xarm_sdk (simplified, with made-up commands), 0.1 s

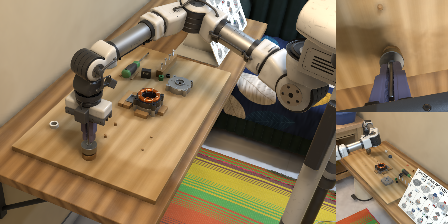R 646 356 92, 1 0 -100, -96 -27 -1, 8. Base. Camera -33 1008 898, 44 -66 -60, -79 -61 9
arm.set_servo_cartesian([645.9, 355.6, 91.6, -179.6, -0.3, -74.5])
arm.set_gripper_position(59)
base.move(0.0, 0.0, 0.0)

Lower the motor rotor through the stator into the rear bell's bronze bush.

arm.set_servo_cartesian([645.9, 355.6, 102.6, -179.6, -0.3, -74.5])
arm.set_gripper_position(0)
base.move(0.1, 0.0, 0.0)
